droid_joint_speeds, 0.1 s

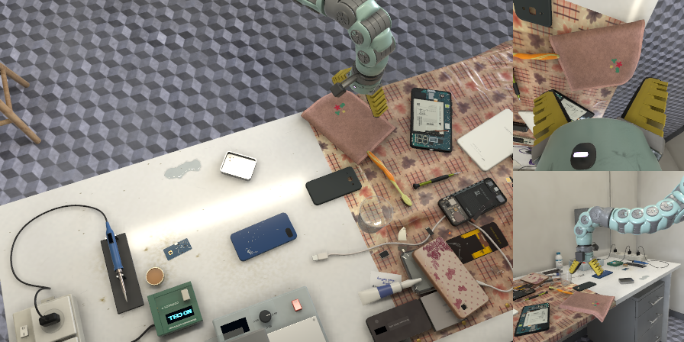R joints -38 13 -26 14 -39 -35 87, 372 396 129, -1 -1 -100, -35 -94 1, 87. Torso joints 681. Camera 1085 454 1140, -39 -18 -91, -42 91 1

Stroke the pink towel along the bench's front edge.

[-0.01, -0.01, -0.02, 0.04, -0.08, -0.03, -0.07, 0.00, -0.109]
